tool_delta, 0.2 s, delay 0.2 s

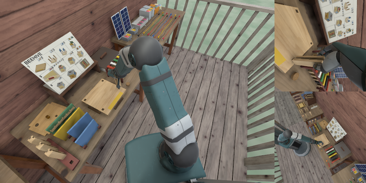R -155 688 612, 22 87 44, -90 1 43, 24, tips 18 30 124, 24 69 125, 5 68 124. Base. Head -9 55. Camera 870, 0 82 57, 100 0 0

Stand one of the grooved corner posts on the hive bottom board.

R502502503500501501485t501531486i498485495m500486494 B500500500
